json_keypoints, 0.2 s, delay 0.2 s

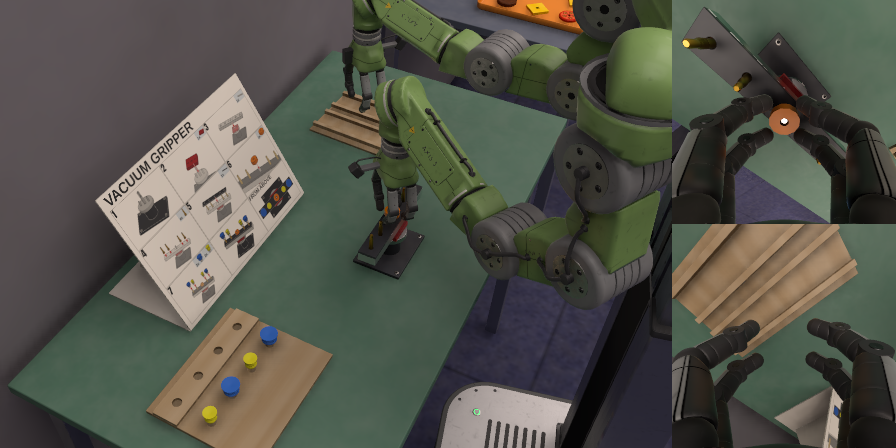R 527 -410 129, 0 0 -100, -61 79 0, 43, tips 18 -30 146, 18 29 146, -18 30 146, -18 -29 146. L 393 -91 115, 0 0 -100, 54 -84 0, 21, tips 18 18 147, 18 -18 147, -18 -18 146, -18 18 147. Base. Camera 227 949 1130, 18 -68 -71, -97 -26 0
{"right": {"points": [526.6, -409.6, 249.2, 545.9, -434.6, 129.2, 507.3, -384.8, 129.2], "thumb": [18.4, -29.6, 146.3], "index": [18.4, 29.4, 146.0], "middle": [-18.4, 29.8, 146.3], "ring": [-18.4, -29.4, 146.2]}, "left": {"points": [393.1, -91.2, 234.9, 404.3, -108.5, 114.9, 382.0, -74.1, 114.9], "thumb": [18.4, 18.4, 146.8], "index": [18.4, -18.5, 146.9], "middle": [-18.4, -18.1, 146.4], "ring": [-18.4, 18.3, 146.7]}, "base": [0.0, 0.0, 0.000]}

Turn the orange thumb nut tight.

{"right": {"points": [526.4, -409.5, 249.4, 545.7, -434.3, 129.4, 507.3, -384.8, 129.4], "thumb": [18.4, -29.7, 146.3], "index": [18.4, 29.5, 146.0], "middle": [-18.4, 29.4, 146.2], "ring": [-18.4, -28.9, 146.1]}, "left": {"points": [393.6, -91.0, 234.5, 413.4, -94.7, 114.5, 373.3, -86.9, 114.6], "thumb": [18.4, 18.2, 146.8], "index": [18.4, -19.2, 147.3], "middle": [-18.4, -17.9, 146.1], "ring": [-18.4, 18.3, 147.2]}, "base": [0.0, -0.1, 0.000]}
